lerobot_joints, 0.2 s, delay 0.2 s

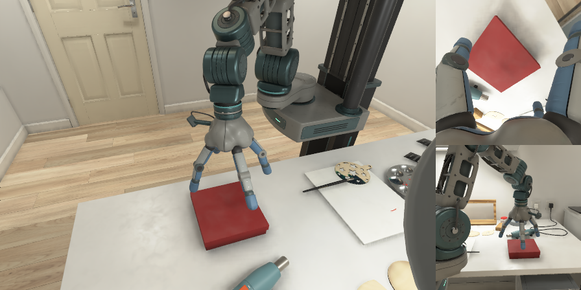R joints -30 -12 15 112 -12 47 -130, 453 374 870, -1 17 -98, -100 -2 1, 160, tips 0 -94 157, 123 0 139, 0 94 157, -123 0 139. Torso joints 513. Camera 604 783 1287, -22 -77 -59, -96 28 -1
{"j1.pos": -29.7, "j2.pos": -12.3, "j3.pos": 14.9, "j4.pos": 111.7, "j5.pos": -11.5, "j6.pos": 46.6, "j7.pos": -130.0, "grip.pos": 100, "thumb_x.pos": 0.0, "thumb_y.pos": -93.7, "thumb_z.pos": 157.3, "index_x.pos": 123.2, "index_y.pos": 0.0, "index_z.pos": 138.9, "middle_x.pos": 0.0, "middle_y.pos": 93.8, "middle_z.pos": 157.1, "ring_x.pos": -123.5, "ring_y.pos": 0.0, "ring_z.pos": 138.7, "t1.pos": 512.8}

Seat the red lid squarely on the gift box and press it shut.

{"j1.pos": -27.6, "j2.pos": -14.7, "j3.pos": -2.7, "j4.pos": 124.5, "j5.pos": -12.8, "j6.pos": 51.8, "j7.pos": -128.0, "grip.pos": 100, "thumb_x.pos": 0.0, "thumb_y.pos": -93.6, "thumb_z.pos": 157.4, "index_x.pos": 124.1, "index_y.pos": 0.0, "index_z.pos": 138.1, "middle_x.pos": 0.0, "middle_y.pos": 93.7, "middle_z.pos": 157.1, "ring_x.pos": -124.0, "ring_y.pos": 0.0, "ring_z.pos": 139.0, "t1.pos": 512.8}
